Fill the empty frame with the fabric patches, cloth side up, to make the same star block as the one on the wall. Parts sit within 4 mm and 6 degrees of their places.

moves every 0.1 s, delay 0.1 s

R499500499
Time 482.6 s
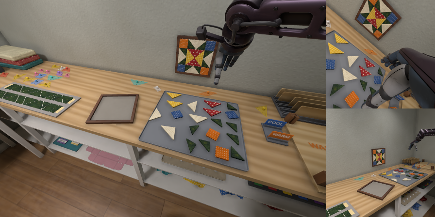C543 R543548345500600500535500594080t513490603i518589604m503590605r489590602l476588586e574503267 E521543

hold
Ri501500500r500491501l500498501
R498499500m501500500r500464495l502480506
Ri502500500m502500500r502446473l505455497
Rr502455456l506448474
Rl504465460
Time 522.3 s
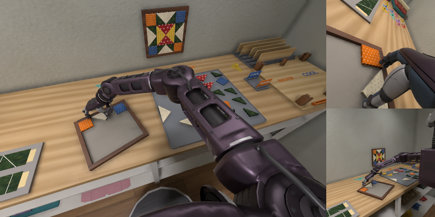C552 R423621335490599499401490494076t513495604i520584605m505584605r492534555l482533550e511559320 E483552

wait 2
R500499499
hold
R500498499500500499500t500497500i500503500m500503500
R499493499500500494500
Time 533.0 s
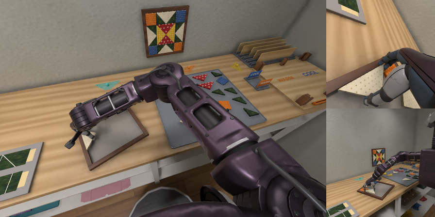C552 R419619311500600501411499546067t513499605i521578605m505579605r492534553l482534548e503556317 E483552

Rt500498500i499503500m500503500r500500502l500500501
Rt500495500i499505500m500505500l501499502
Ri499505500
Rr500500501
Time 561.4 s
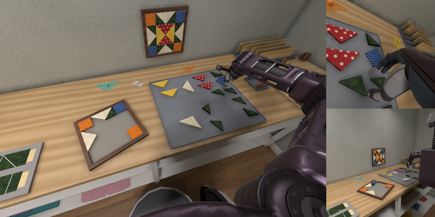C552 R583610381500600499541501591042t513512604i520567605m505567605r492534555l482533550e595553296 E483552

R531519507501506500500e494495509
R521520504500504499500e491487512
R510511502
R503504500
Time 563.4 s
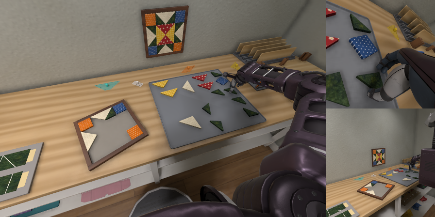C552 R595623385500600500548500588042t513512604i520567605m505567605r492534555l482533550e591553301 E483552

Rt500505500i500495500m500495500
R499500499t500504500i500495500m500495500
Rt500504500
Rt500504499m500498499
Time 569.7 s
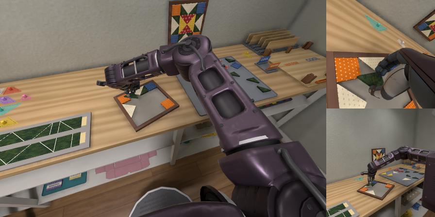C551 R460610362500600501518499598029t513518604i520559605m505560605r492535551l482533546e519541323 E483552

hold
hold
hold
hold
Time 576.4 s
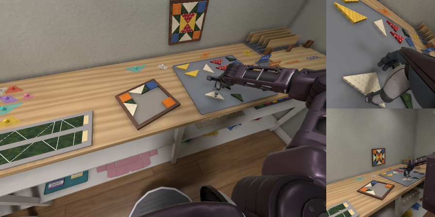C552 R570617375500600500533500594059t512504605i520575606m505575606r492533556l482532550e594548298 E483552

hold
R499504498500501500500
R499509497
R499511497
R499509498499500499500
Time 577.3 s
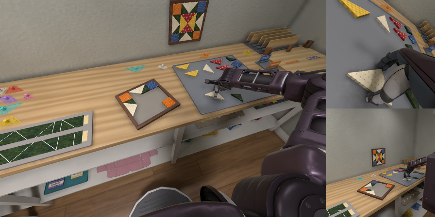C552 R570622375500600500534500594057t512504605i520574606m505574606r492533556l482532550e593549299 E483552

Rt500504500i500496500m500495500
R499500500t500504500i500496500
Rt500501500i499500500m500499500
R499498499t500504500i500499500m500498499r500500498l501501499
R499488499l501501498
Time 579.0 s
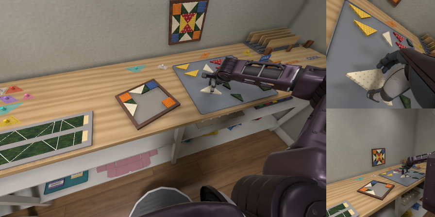C552 R558609371500600500520500598045t512510605i520568606m505567605r491534551l482533546e595546297 E483552

R444496480500481500500e491495510
R443498480500480500500e488494513
R444499480499480500500e485495515
R444500480499481500500e482496517
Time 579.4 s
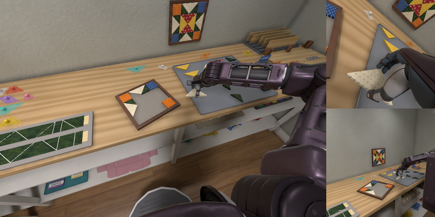C552 R535608363500600500493500600045t512510605i520568606m505567605r491534551l482533546e591545301 E483552

R444500480500481500500e478496519
R444500480500481501500e476495519
R444503480500480501500
R445505480500481500500
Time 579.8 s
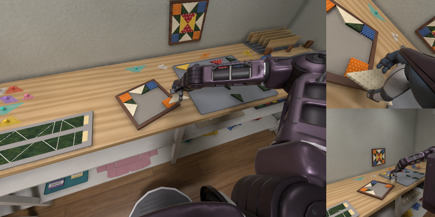C552 R513608355500600500467500594045t512510605i520568606m505567605r491534551l482533546e583543309 E483552

R450509482500482500500
R456513484500485500500
R468516488500489501500
R478516491500493501500
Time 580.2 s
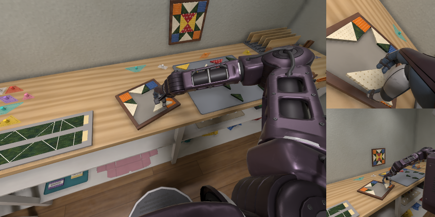C552 R494612348501600500446500584045t512510605i520568606m505567605r491534551l482533546e571544316 E483552

R490511495500496500500
R496504498
hold
Rt501505500i499498500
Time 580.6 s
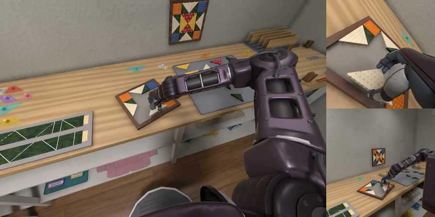C552 R490616346501600500441500581045t512510605i520568606m505567605r491534551l482533546e566547318 E483552

hold
R500502499
R500507499500501501500e500504500
R500510499e500506501
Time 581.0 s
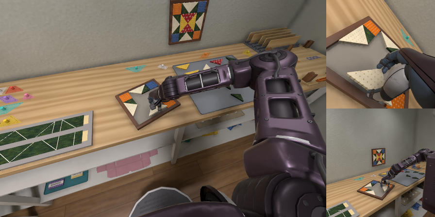C552 R490617346500600500442500581045t513510605i520569606m505567605r491534551l482533546e566547318 E483552

R499510500e498506501
R499507499e498503501
hold
R500500498t500502500i500499500m500499500
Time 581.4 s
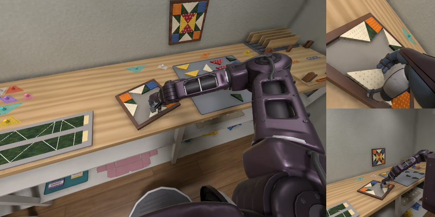C552 R490620347500600500442500582045t513510605i520569606m505567605r491534551l482533546e565550319 E483552

Rt501500500i500499500m500499500
R500499499t500497500i500502500m500502500
Rt500496500i500504500m500504500
R500499499
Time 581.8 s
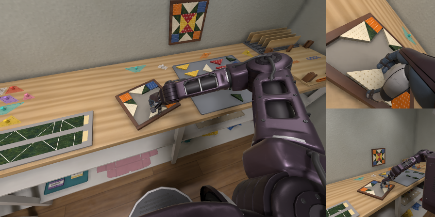C552 R490620346500600500442500582048t513509605i520570606m505568606r491534551l482533546e566549319 E483552

Ri500502500m500503500r500500501l500500501
Rr500500502
Rl500499502
Rr500500502l500499502
R499499499t500503500i500497500m501495500r500500503l500500503
R499493499
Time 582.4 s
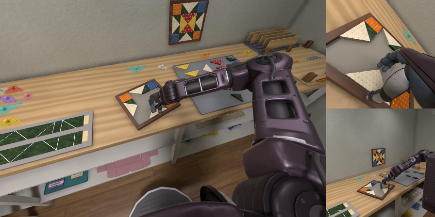C552 R490620346500600500442500582053t513506605i520572606m505572606r491534554l482532548e566549319 E483552

R500486499500501500500
R506479500500503500500t500503500i500496500
R513476502500505500500
R525477505500509500500t500503499i500499499m500498499r500500499l501500499
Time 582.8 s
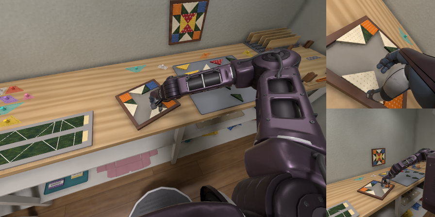C552 R492614347499600500444500583045t513510605i520568606m506567606r491534556l482533550e567547318 E483552

R535482507500513500500i500499500m499500500r500499500l501500500
R544488509500517500500e529494482
R550492510500519499500m500501500
R553496511500520499500
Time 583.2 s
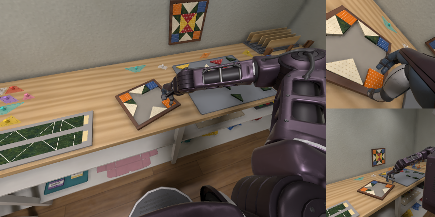C552 R507608350499600500462500592042t513512604i520567606m505567606r491533556l482533550e577543312 E483552

R553498511500520499500
R553500512500520500500
R553500512500521500500e523503478
R553500511500521499500e519502480
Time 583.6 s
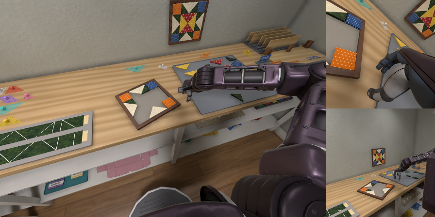C552 R529607355499600500489500599042t513512604i520567606m506567605r491533556l482533550e589545303 E483552

R553499511501520499500e519503479
R553499512501520499500e516504481
R554500512500520499500
R553500511500520500500
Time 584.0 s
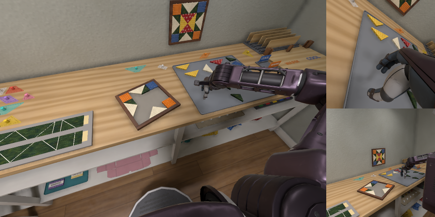C552 R551607360500600500518500598042t513512604i520567606m506567605r491533556l482533550e597546295 E483552

R553499511500520500500
R552499511500520499500
R553500512500520499500
R553503512500520499500
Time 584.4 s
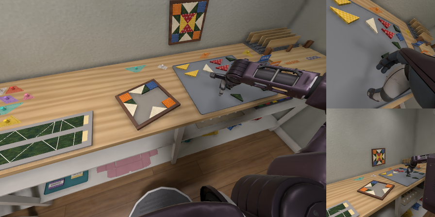C552 R573607365500600500545500590042t513512604i520567606m506567605r491533556l482533550e601548290 E483552

R552507511500520499500
R547512510501518499500e496501505
R540515509501516499500e494501508
R529519506500512500500e494502508
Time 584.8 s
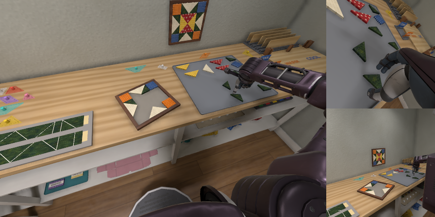C552 R593611370500600500567500575042t513512604i520567606m506567605r491533556l482533550e600549289 E483552

R520520504500508500500e494504509
R509513502
hold
R499499499
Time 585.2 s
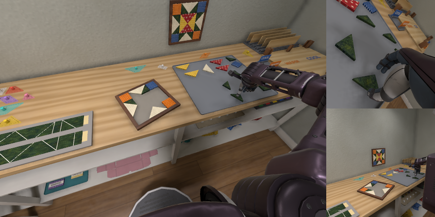C552 R601618371500600500574500568042t513512604i520567606m506567605r491533556l482533550e598550293 E483552

hold
hold
R499504499
R499509499
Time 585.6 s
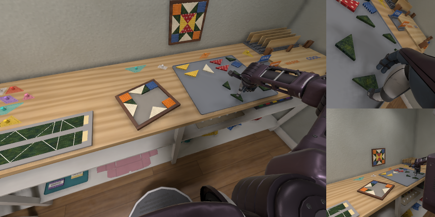C552 R601618372500600500574500568042t513512604i520567606m506567605r491533556l482533550e598550293 E483552

R499511499500500499500
R498509500
R499506499
R500503499t499505500i500495499m500495500
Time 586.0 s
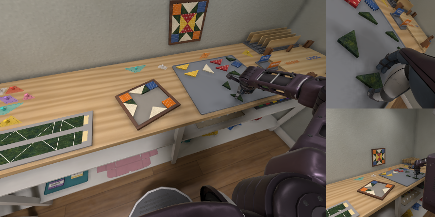C552 R600622372500600500574500568042t513512604i520567606m506567605r491533556l482533550e597551294 E483552

R500501499
Ri500494500m500495500
R499500499t500503500i500496500m500495500
Rt500503500i500496500
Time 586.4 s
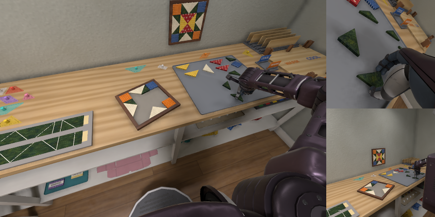C552 R601623371501600500574500568032t512517604i520561605m505562605r491533556l482533550e597551294 E483552

Rt500500501
R499498500t501503500m500499500r500501499l500500499
R499489500t501504500i500499500r500500498l500500498
R499480499t501506499i500498500m500498499r500500497
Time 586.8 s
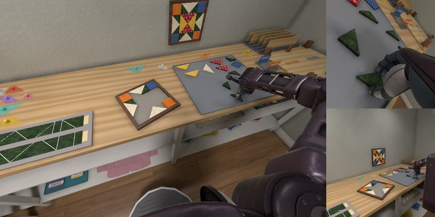C552 R601622371501600500574500568030t512516605i520559605m505560605r492534555l482533550e597551294 E483552

R499482498t500506499l500500498
R499492499i499497499m500497499r500500498l500500498
Rr500501498
Rl500501499
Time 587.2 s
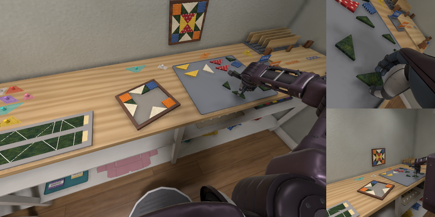C552 R601617371501600500574500568029t513518604i520559605m505560605r492533552l482533547e599550293 E483552

hold
R495494499
R489483498500498500500
R479477496500496500500
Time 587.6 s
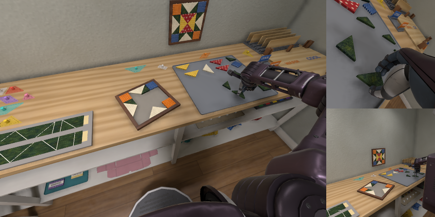C552 R600616371501600500573500568029t512518604i520559605m505559605r492534551l482534546e598550292 E483552

R467479494500494500500
R456484493500492500500
R448489492500491500500e495493505
R443494491500490500500
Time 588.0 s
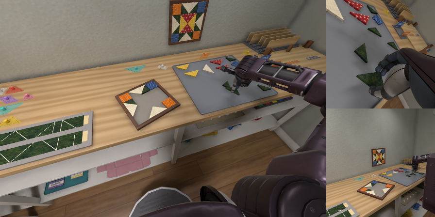C552 R586608369501600501567499574029t512518604i520559605m505559605r492534551l482534546e599548291 E483552

R441497491500490500500
R442500491500490500500
R443500492500490501500
R443500492499489501500e481493520
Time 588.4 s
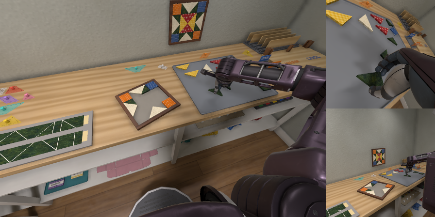C552 R562607366501600501556499583029t512518604i520559605m505559605r492534551l482534546e595546297 E483552

R443500491499489500500
R442499491500489500500
R442499491500490500500e471492524
R443499491500490500500e467488524
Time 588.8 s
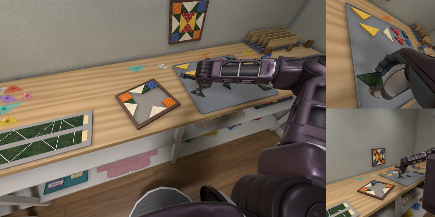C552 R539606362501600501542499591029t512518604i520559605m505559605r492534551l482534546e586543305 E483552

R442499491500490501500e463484523
R443502490500490501500e460486521
R443504490500489500500e458492520
R445508491500490500500e459501518
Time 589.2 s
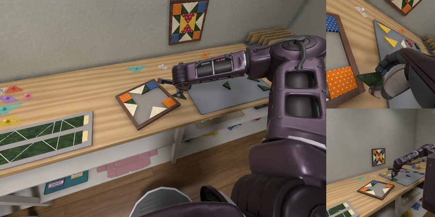C552 R516607359500600501529499596029t512518604i520559605m505559605r492534551l482534546e571538315 E483552

R451512493500491500500e462507515
R461516494500493500500e469510511
R473518495500495501500e478510507
R484515496500497501500e487509504
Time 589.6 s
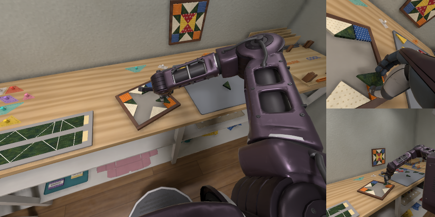C552 R498613356501600501518499598029t512518604i520559605m505559605r492534551l482534546e556540321 E483552

R493508497
hold
hold
hold
hold
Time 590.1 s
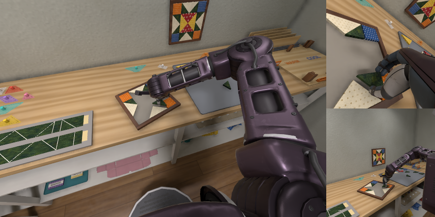C552 R495616355500600500516500599029t512518604i520559605m505559605r492534551l482534546e552542323 E483552

hold
R500499499
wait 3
R501504500500499500500
R501509500
R501510499
R500509498
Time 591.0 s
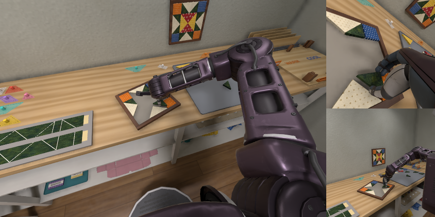C552 R496617356500600500515500599029t512518604i520559605m505559605r492534551l482534546e552543323 E483552

R500505498
R501502497t500504499i500498500m500499500
R502500497t500501500i500499500
R501499498t500499500i500501500m500501500
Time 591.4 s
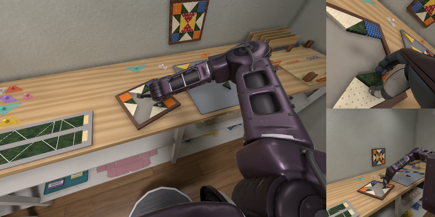C552 R496620355500600500515500599029t513518604i520559605m505559605r492534551l482534546e552544323 E483552

Rt500497500i500503500m500503500
Rt500497500
hold
Rt500499500i500502500m500502500r500500502l500500501
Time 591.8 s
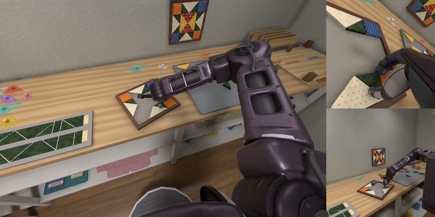C552 R496620355500600500515500599034t512515604i520562605m505562605r492534551l482534546e553544323 E483552

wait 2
Rr500500502l500500501
R499496499t500489500i500512500m500512500l500500501
R500490499l500500501
R503482501r500500501
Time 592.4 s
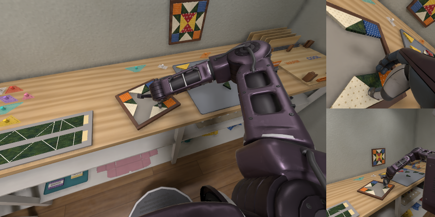C552 R496619355500600500515500599040t512513604i520565605m506566605r492534554l481534548e553544323 E483552

R508476503500501499500l500500501
R518476507500502500500e519484493
R529479512500504500500l501499502e524486491
R539484516500505500500l501499501
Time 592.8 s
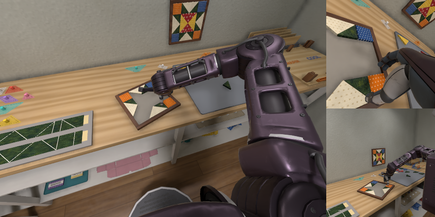C552 R500611357500600500516500599059t512504604i520575605m506575605r492534555l481534549e557539321 E483552

R547489519500506500500
R550495520500507500500
R552498521500507499500e529500485
R551499522500507499500
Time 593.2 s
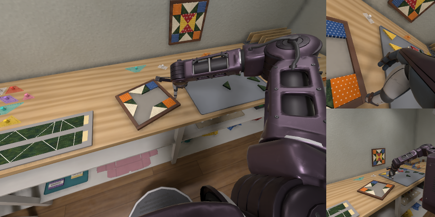C552 R518607364500600500524500597059t512503604i520575605m506576605r492534555l482533550e570538316 E483552

R551499522501507500500
R552499522501507500500
R551499521500507499500
R550499521500507499500
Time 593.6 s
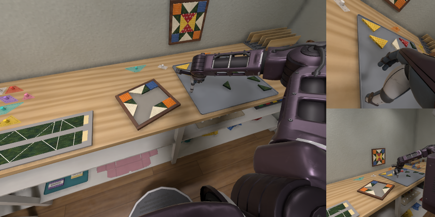C552 R539607374500600500534500594059t512503604i520575605m506576605r492534555l482533550e580540310 E483552

R551499522500507500500
R551500521501507500500
R551499521501507499500
R551501521501507499500
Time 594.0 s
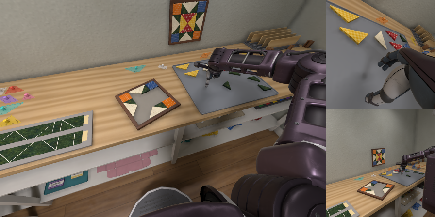C552 R560607383500600500543500590059t512503604i520575605m506576605r492534555l482533550e585542306 E483552

R551504521500507500500
R548509520500507500500
R543513519501506499500
R534517515501505499500
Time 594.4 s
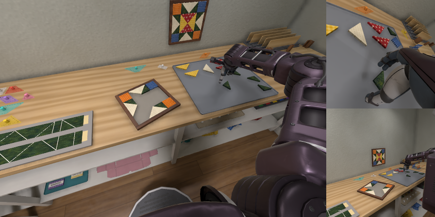C552 R581609392500600499551501586059t512503604i520575605m506576605r492534555l482533550e584546308 E483552

R523520510
R513517505501502500500
R505509501
hold
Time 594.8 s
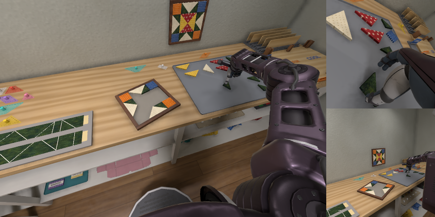C552 R592617397500600500556500583059t512503604i520575605m506576605r492534555l482533550e578553312 E483552

R499499499
hold
hold
hold
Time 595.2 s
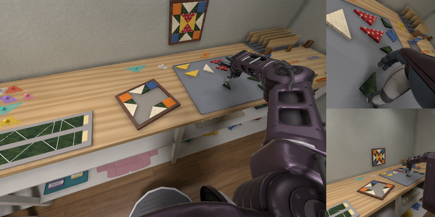C552 R592617397500600500556500583059t512503604i520575605m506576605r492534555l482533550e578554312 E483552

R499499498
R499501498
R498506498
R497510498
R498510498
